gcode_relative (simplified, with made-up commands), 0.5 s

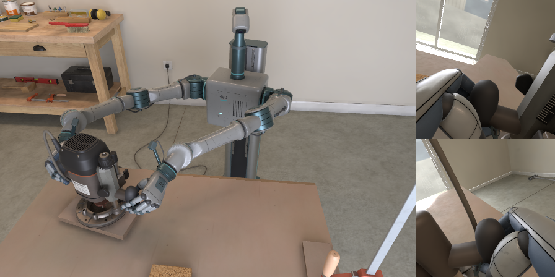R 803 -339 872, 40 70 -59, 86 -50 -1, 15, tips 14 25 120, 21 56 121, 8 52 123, -13 49 120, -28 50 106. L 822 -93 877, 47 -72 -51, -86 -49 -10, 21, tips 13 -21 121, 21 -60 122, 3 -54 122, -13 -54 119, -27 -57 107. Camera 1284 368 1564, -74 -31 -60, -38 93 -2

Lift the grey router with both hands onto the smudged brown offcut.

T1 G91 G1 X-1.1 Y1.2 Z8.9 A0.7 B0.4 C0.8 S0.0
T2 G91 G1 X-2.0 Y-1.9 Z4.4 A-0.2 B0.6 C-0.6 S5.4
